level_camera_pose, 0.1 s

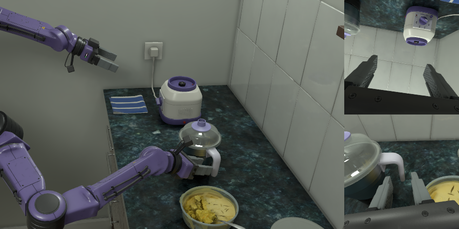R 158 817 1118, 77 41 49, 54 0 -84, 39. L -173 637 1489, 89 44 15, -17 0 99, 94. Camera 1837, 3 49 87, 100 -7 0
R540704530577541549554500416039 L457659622589544515483500599094

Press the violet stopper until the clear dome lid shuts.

R532696525577541549554500416039
